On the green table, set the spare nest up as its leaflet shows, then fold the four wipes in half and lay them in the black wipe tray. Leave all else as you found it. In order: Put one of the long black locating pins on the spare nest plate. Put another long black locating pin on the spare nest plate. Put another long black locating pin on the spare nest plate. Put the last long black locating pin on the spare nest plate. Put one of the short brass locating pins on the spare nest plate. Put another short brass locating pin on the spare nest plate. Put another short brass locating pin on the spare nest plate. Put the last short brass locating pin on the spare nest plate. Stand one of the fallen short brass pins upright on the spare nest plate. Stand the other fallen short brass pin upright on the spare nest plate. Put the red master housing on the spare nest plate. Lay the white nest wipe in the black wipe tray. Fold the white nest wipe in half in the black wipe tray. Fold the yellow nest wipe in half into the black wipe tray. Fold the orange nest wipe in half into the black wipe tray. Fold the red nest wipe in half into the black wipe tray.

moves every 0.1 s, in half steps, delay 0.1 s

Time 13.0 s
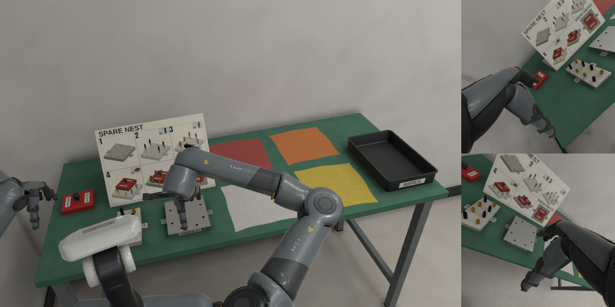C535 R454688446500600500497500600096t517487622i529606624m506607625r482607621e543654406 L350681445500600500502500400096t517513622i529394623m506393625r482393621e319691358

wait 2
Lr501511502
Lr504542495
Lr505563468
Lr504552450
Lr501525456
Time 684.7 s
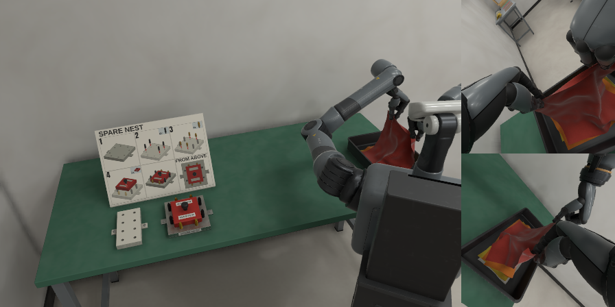C535 R661692537509600500463504593000t512541623i524549624m506545564r486543557e725638449 L654690574488599497404487476000t515459624i524448625m506455563r486457556e568683535

R482482494495500504500 L481482495502500499500
R482482494495498504500 L481482495504500498500
R482482494493498505500 L479482496
R482482494493500503500 L481480495502500499500
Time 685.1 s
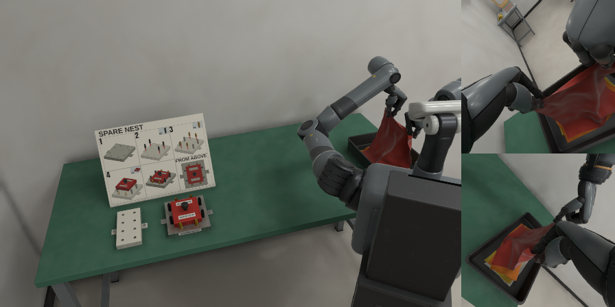C535 R657688536506600496462506592000t512541623i524549624m506545564r486543557e723637450 L650686573488599500404489476000t515459624i524448625m506455563r486457556e564682535

R483482496493500503500 L481480497502500499500
R482482494493500505500 L481480497502500499500
R482480494493498505500 L481480495504500498500
R484480494493498505500 L482480494
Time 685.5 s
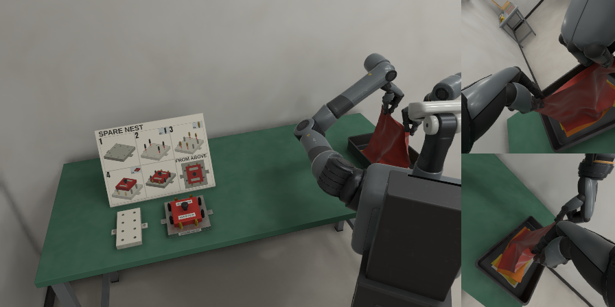C535 R652684535502600491461509592000t512541623i524549624m506545564r486543557e721636453 L646682572489599501403490476000t515459624i524448625m506455563r486457556e560681535

R482480494493498505500 L482478494504502500500
R482478494493496505500 L483478496
R482478494493494505500e490492507 L483478496504500498500
R484480494493496505500 L481480495
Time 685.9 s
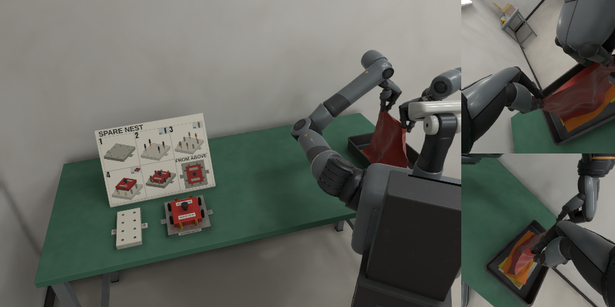C535 R648679534499599486458512590000t512541623i524548624m506545564r486543557e719635455 L642678571490599504403491477000t515459624i524448625m506455563r486457556e558680534

R482482494491496504500 L481482495504500498500
R482484494491496504500 L481484495
R482490494492496506500 L481488495502500499500
R481492495493498505500 L481490495
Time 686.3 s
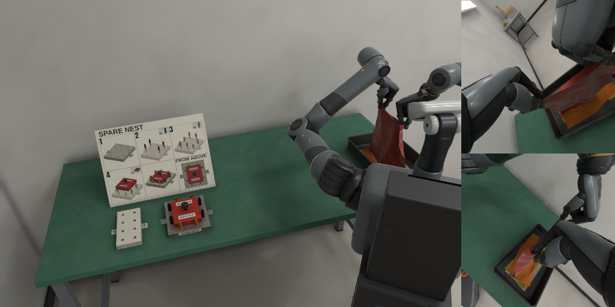C535 R645676533497598481455516588000t512541623i524548624m506545564r486543557e718635457 L639674570491599506403493476000t515459624i524448625m506455563r486457556e555679534

R482494493493498503500 L483492496503500501500
R482494493493498503500 L483492496
R482496494494498502500 L483494496
R485498495494498502500 L486496497
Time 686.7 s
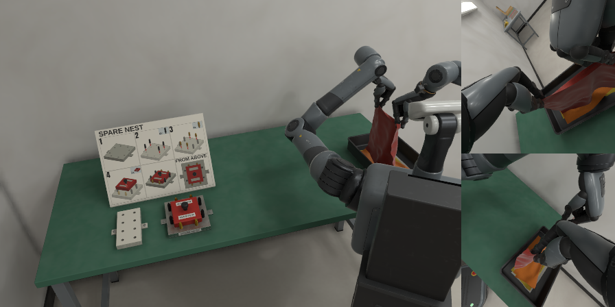C535 R640674532494597475453519586000t512541623i524548624m506545564r486543557e715635460 L635672569491599508403493476000t515459624i524448625m506455563r486457556e552679533

R487500495494498502500 L487498499
R490500496 L488498498502500499500
R492500497496500502500 L490498498
R492500497 L493498499501500502500
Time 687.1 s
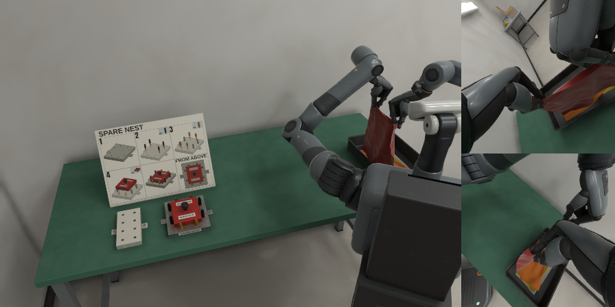C535 R637674531493596472452521585000t512541623i524548624m506545564r486543557e714635461 L632672568491599508403493476000t515459624i524448625m506455563r486457556e550679533

R494500496498500501500 L496498500
R497500497498500501500 L496500502
L498500501
hold
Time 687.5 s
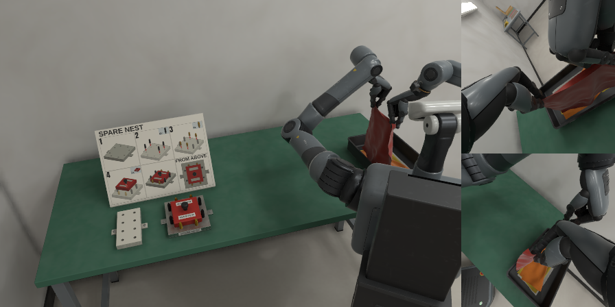C535 R636674531492595471451522585000t512541623i524548624m506545564r486543557e714635462 L631672568490599509403493476000t515459624i524448625m506455563r486457556e549679532

hold
hold
hold
hold
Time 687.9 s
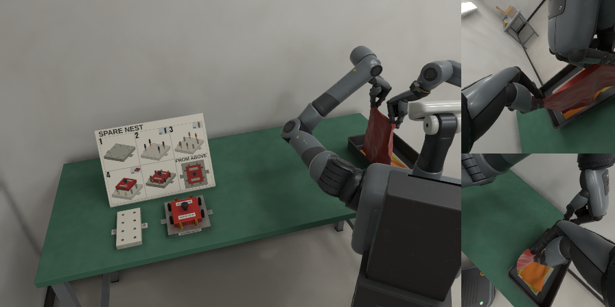C535 R636674531492595471451522585000t512541623i524548624m506545564r486543557e714635462 L631672568490599509403493476000t515459624i524448625m506455563r486457556e549679532

hold
hold
R501502497 L498500501
R499502498
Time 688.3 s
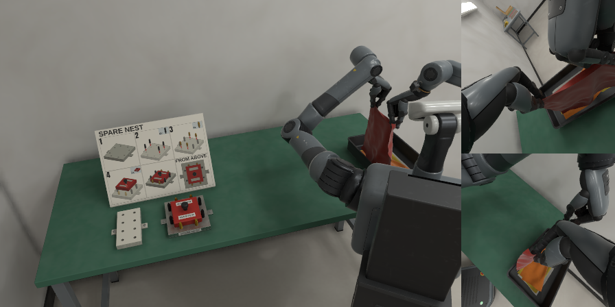C535 R636674531492595471451522585000t512541623i524548624m506545564r486543557e714635462 L631672568490599509403493476000t515459624i524448625m506455563r486457556e549679532

R497504497497502499500 L496502500
R497506497 L493504499502500499500
R495508498496502500500 L491506499
R494508496496502500500 L491506499503500501500
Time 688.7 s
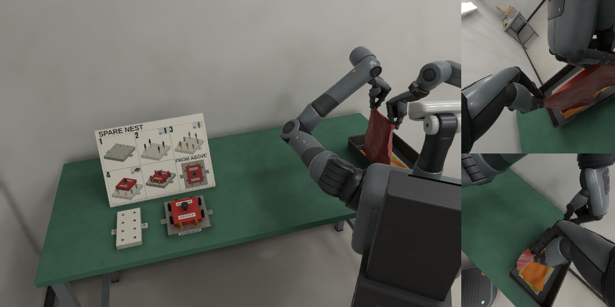C535 R635674531492595470452523585000t512541623i524548624m506545564r486543557e713635462 L630673568491599509403493477000t515459624i524448625m506455563r486457556e548680532

R495510498496502500500 L491508499
R495510498496504500500 L491510499503500501500
R494512496496504500500 L491510499
R494512496496504500500 L491510499503500501500
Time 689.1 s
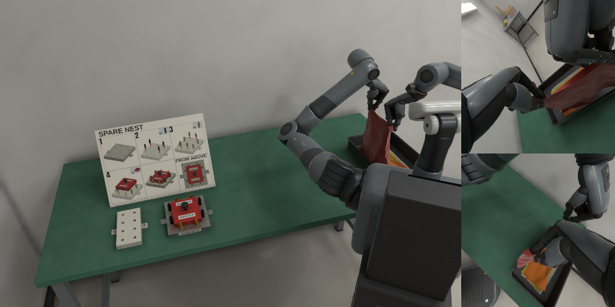C535 R634676531492594467454526585000t512541623i524548624m506545564r486543557e712636464 L628675567490599511403493476000t515459624i524448625m506455563r486457556e546681531

R497512497496504500500 L494510500
R499510498496504500500 L496512502502500499500
R504510498497504499500 L501510502e492502497
R508510499500504500500 L505508502e497500499
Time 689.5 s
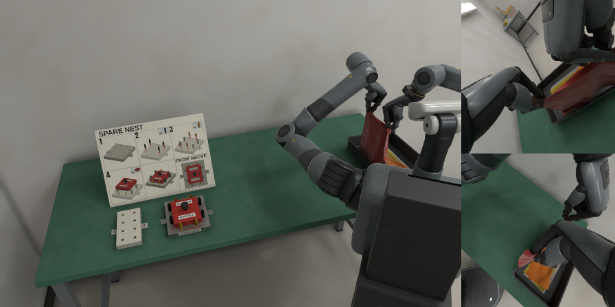C535 R633679530491593464457529585000t511541623i524548624m506545564r486543557e711636465 L627677567490599512403493476000t515459624i524448625m506455563r486457556e543683530

R513510501500504500500 L510506504e505500502
R518508501500504500500 L515506505
R520508502500504500500 L518506507
R520508502499504498500 L520506507
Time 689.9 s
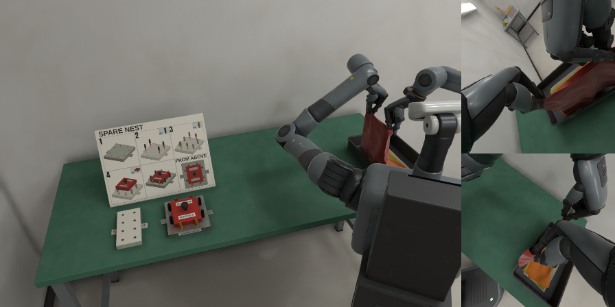C535 R636680531490593464459529587000t511541623i524548624m506545564r486543557e713637463 L630679568490599512403493477000t515459624i524448625m506455563r486457556e545683531

R520508502 L518506506
R520508502500504500500 L518506506
R520508502 L518506506
R518508501498504501500e507498491 L516506506
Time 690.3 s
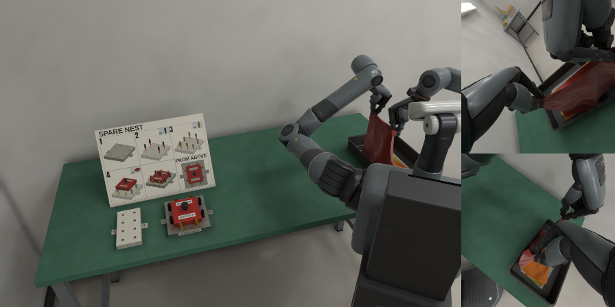C535 R639682532489593465461529588000t511541623i524548624m506545564r486543557e715638463 L633680569490599512403493477000t515459624i524448625m506455563r486457556e548683532

R518508501 L516506506
R516508502500504500500 L514508507
R518510501 L513508505
R518508501499504498500 L515508505
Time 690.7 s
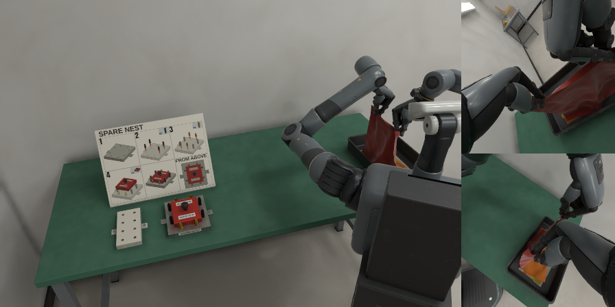C535 R643683533488593464463529588000t511541623i524548624m506545564r486543557e716638461 L637682570490599512403493477000t515459624i524448625m506455563r486457556e550683532

R516508502 L513506505
R513508501500504500500 L511506506
R513506501 L511506506
R513506501500502500500 L510504504
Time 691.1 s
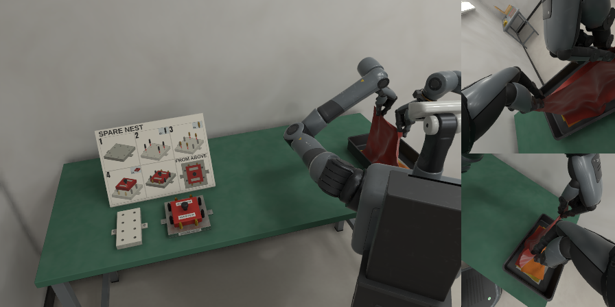C535 R646685533487593465466529589000t511541623i524548624m506545564r486543557e717639460 L639683570490599512403493477000t515459624i524448625m506455563r486457556e552684533

R511506500500502500500 L509504505
R509506501 L509504505
R508504499
R508504499499502498500 L503500503
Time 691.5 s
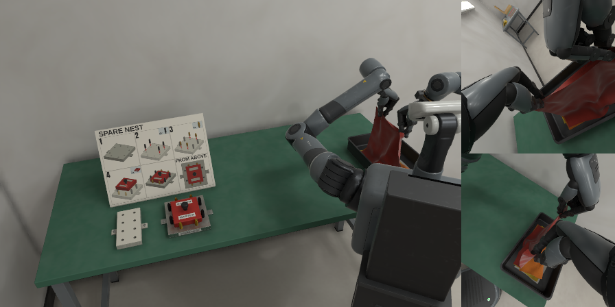C535 R648686534487593465467529590000t511541623i524548624m506545564r486543557e718639460 L642684571490599512403493477000t515459624i524448625m506455563r486457556e554684533

L503500503
hold
L501500502
hold
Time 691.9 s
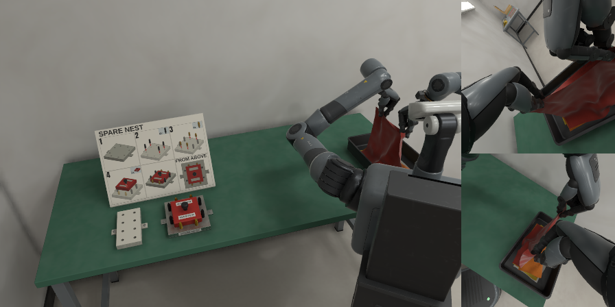C535 R649686534487593465467529590000t511542623i524548624m506545564r486543557e719639459 L642685571490599512403493477000t515459624i524448625m506455563r486457556e554684533

R503502497
hold
hold
hold
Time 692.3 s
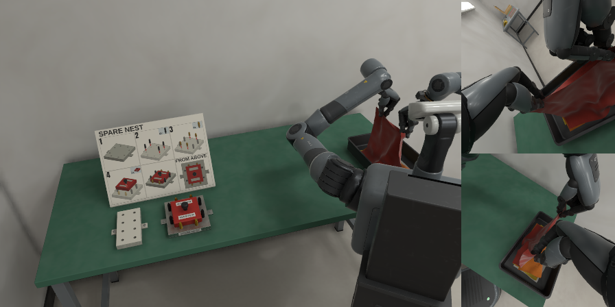C535 R649686534487593465467529590000t511542623i524548624m506545564r486543557e719639459 L642685571490599512403493477000t515459624i524448625m506455563r486457556e554684533

L499500503
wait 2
R504502498 L501500502
R506504500 L503502503
R508506499500502500500 L506502504
R511506500 L509504505
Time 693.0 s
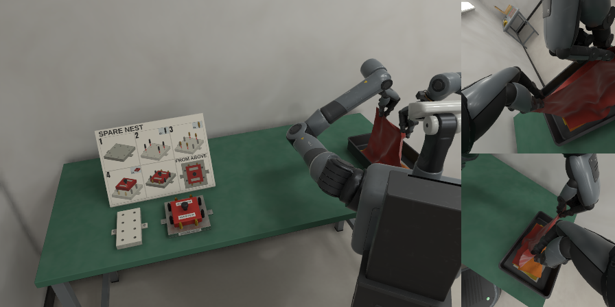C535 R650686534487593465468529590000t511542623i524548624m506545564r486543557e719640459 L643685571490599512403493477000t515459624i524448625m506455563r486457556e555684533

R513506499500502500500 L510504504
R515508500 L513506505
R518510501499502498500 L516508506
R520510502499504498500 L517510508
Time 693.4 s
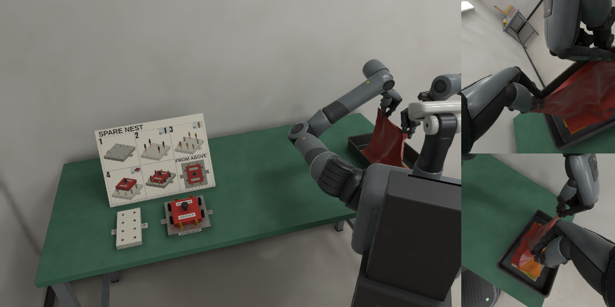C535 R652687535486593466469529590000t511542623i524548624m506545564r486543557e720640458 L645686572490599512403493477000t515459624i524448625m506455563r486457556e556684534

R520512502 L518510507
R522514501499504498500 L520510507
R523514503499504498500 L520510507
R523514503500504500500 L518512507
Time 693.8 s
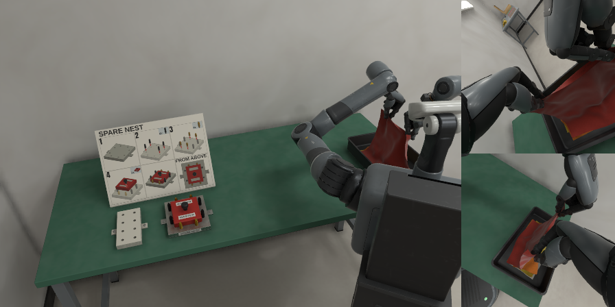C535 R656690536486593466471529591000t511542623i524548624m506545564r486543557e721641458 L649688573490599512403493477000t515459624i524448625m506455563r486457556e560685534

R522514501500504500500 L519512509
R522514501499504498500 L520512507
R520514502501504497500 L518514507
R520516502 L517514508
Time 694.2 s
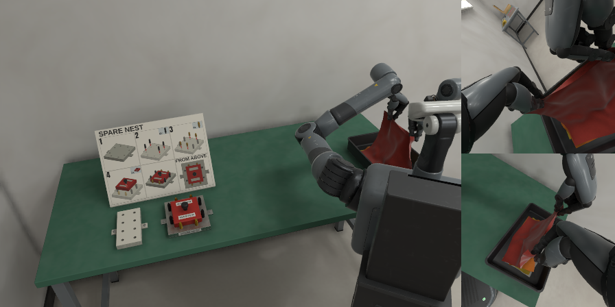C535 R660692537486593466474529592000t511542623i524548624m506545564r486543557e723643457 L654691574490599512403493477000t515459624i524448625m506455563r486457556e563685534

R520516502499504498500 L518514507
R522516501 L518514507
R522518501500504500500 L518514507
R522518501500506500500e505500491 L518514507
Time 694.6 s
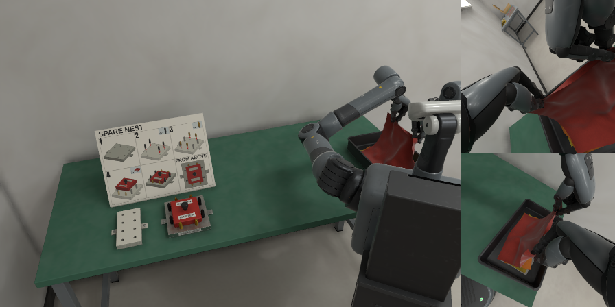C535 R665696538485593467476529593000t511542623i524549624m506545564r486543557e725645455 L658695575490599512403493477000t515459624i524448625m506455563r486457556e567686535

R520518502 L518514507
R518516501499504498500 L514514507
R518516501 L514514507
R515514500499504498500 L513512505
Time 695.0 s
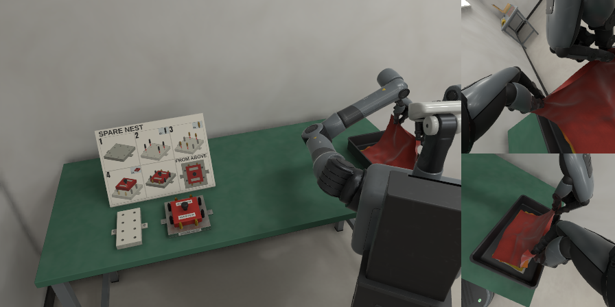C535 R668699539485593468480529593000t511542623i524549624m506545564r486543557e725645455 L662698576490599512403493477000t515459624i524448625m506455563r486457556e570687535

R515512500 L511510506
R513510499 L507508506
R508510499500502500500 L504508505
R506508498 L504506505
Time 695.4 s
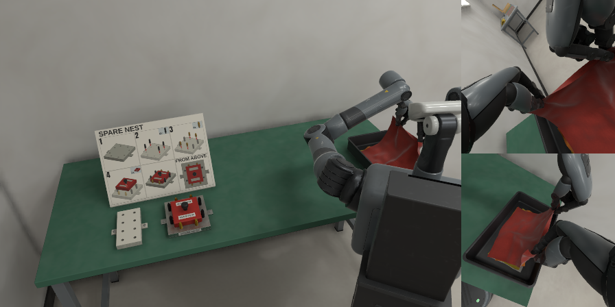C535 R671701540485593468481529594000t511542623i524549624m506545564r486543557e726646454 L664700576490599512403493477000t515459624i524448625m506455563r486457556e571688534

R506506498
L502500504
hold
hold
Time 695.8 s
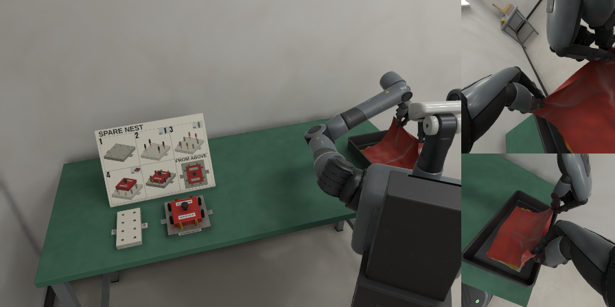C535 R671702540484593468482529594000t511542623i524549624m506545564r486543557e726646454 L665701576490599512403493477000t515459624i524448625m506455563r486457556e571688534

hold
R503502497
R503504497499500498500 L497502503
L497504503
R501506497 L497504503
R501508497501500497500 L497506503
